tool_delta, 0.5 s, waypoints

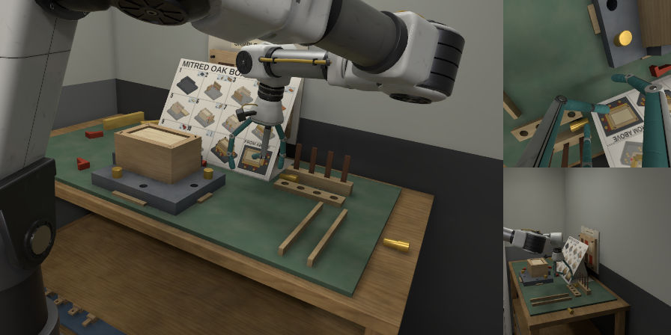R 41 395 914, -8 99 11, -18 -13 98, 115, tips 0 41 169, 54 31 200, -77 44 201. Base. Camera 456, 3 39 92, 100 -8 0

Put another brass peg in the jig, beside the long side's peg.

R501506511500500500505t500499500i500500500m494504499 B500500500
